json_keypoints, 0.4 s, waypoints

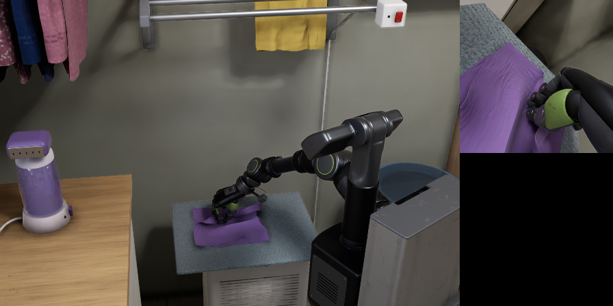R 635 -64 41, 8 2 -100, 54 84 6, 0, tips 17 43 112, 25 58 112, 7 60 113, -12 46 62, -26 44 56. Camera -578 814 1149, 70 -52 -50, -60 -80 -1
{"arm": {"points": [625.8, -66.6, 160.9, 629.7, -72.8, 40.7, 640.5, -56.0, 41.8], "thumb": [16.5, 43.5, 111.5], "index": [25.1, 57.9, 111.7], "middle": [6.8, 59.9, 113.1], "ring": [-11.7, 46.3, 61.5], "little": [-25.9, 44.3, 55.9]}}

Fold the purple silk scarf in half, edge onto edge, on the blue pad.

{"arm": {"points": [627.2, -66.8, 160.7, 630.9, -73.8, 40.6, 641.7, -57.0, 41.6], "thumb": [16.5, 43.7, 112.0], "index": [25.1, 56.0, 110.7], "middle": [6.8, 58.9, 113.1], "ring": [-11.7, 46.3, 59.1], "little": [-26.1, 44.3, 53.5]}}
